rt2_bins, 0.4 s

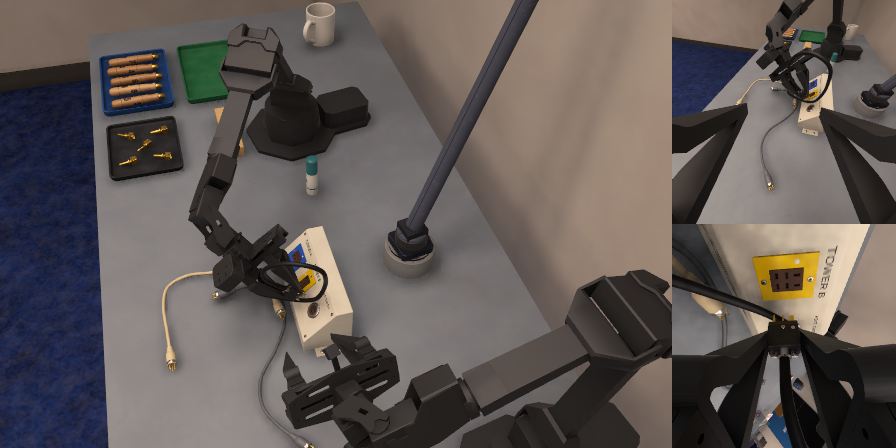R 269 38 87, -52 57 -64, -71 13 70, 25. L 320 264 248, 4 -91 -42, -100 -4 -1, 66. Camera 511 722 1034, -30 -62 -73, -91 42 1

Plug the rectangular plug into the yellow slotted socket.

0 123 113 127 129 128 129 198 128 128 128 128 128 128 0
